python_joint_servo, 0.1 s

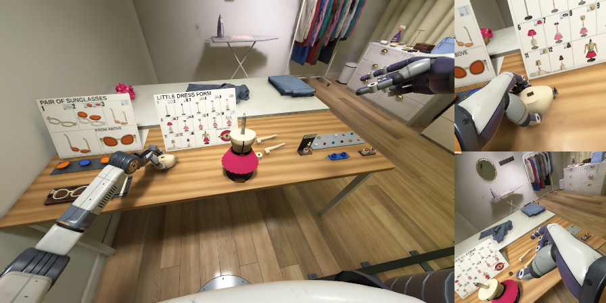R joints 90 104 -56 126 86 -59 93, 458 -401 462, 58 58 -57, 71 -70 0, 57, tips 15 -2 125, 15 96 126, 6 44 74, -10 40 66, -21 39 60. L joints 31 37 -33 89 35 -51 49, 659 233 41, 17 -39 -90, -97 -22 -8, 61, tips 16 -9 125, 21 -84 126, 4 -87 126, -13 -84 122, -28 -88 110. Torso joints 640. Base. Head -8 46. Camera 130 -11 613, 69 -10 -72, -14 -99 0
right.servo_j([1.565, 1.811, -0.981, 2.193, 1.497, -1.025, 1.621])
right.gripper.move(0.057)
right.move_thumb(0.015, -0.002, 0.125)
right.move_index(0.015, 0.096, 0.126)
right.move_middle(0.006, 0.044, 0.074)
right.move_ring(-0.010, 0.040, 0.066)
right.move_little(-0.021, 0.039, 0.060)
left.servo_j([0.544, 0.651, -0.579, 1.553, 0.619, -0.894, 0.855])
left.gripper.move(0.061)
left.move_thumb(0.016, -0.009, 0.125)
left.move_index(0.021, -0.084, 0.126)
left.move_middle(0.004, -0.087, 0.126)
left.move_ring(-0.013, -0.084, 0.122)
left.move_little(-0.028, -0.088, 0.110)
torso.move(0.640)
base.move(0.000, 0.000, 0.000)
head.move(-0.141, 0.799)

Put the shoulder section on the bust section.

right.servo_j([1.565, 1.810, -0.981, 2.193, 1.496, -1.025, 1.622])
right.gripper.move(0.058)
left.servo_j([0.445, 0.633, -0.528, 1.711, 0.394, -1.020, 1.098])
left.gripper.move(0.047)
left.move_thumb(0.016, -0.039, 0.120)
left.move_index(0.021, -0.068, 0.124)
left.move_middle(0.004, -0.077, 0.124)
left.move_ring(-0.012, -0.080, 0.122)
left.move_little(-0.028, -0.089, 0.110)
